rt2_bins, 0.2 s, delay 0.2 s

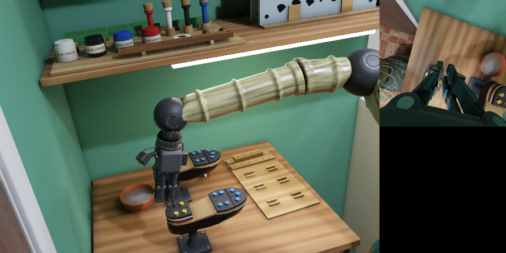R 559 373 199, 0 20 -98, 100 -3 0, 11. Base. Camera -201 464 792, 86 -20 -46, -28 -96 -10

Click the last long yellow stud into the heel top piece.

0 128 128 124 128 128 128 255 128 128 128
